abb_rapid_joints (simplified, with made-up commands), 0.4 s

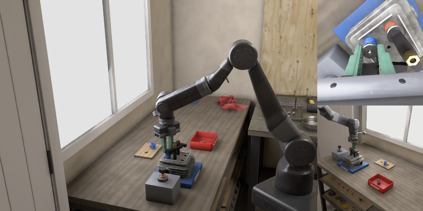R joints -47 38 79 0 63 44, 466 342 137, 0 0 -100, 5 -100 0, 24. Torso joints 438. Base. Camera -633 1105 785, 79 -52 -31, -56 -83 -4
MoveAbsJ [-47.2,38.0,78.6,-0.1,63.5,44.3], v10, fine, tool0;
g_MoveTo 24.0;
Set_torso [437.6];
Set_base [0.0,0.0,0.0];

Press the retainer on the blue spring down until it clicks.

MoveAbsJ [-47.0,37.8,78.3,0.2,63.8,44.4], v10, fine, tool0;
g_MoveTo 39.0;
Set_base [0.1,0.1,0.0];
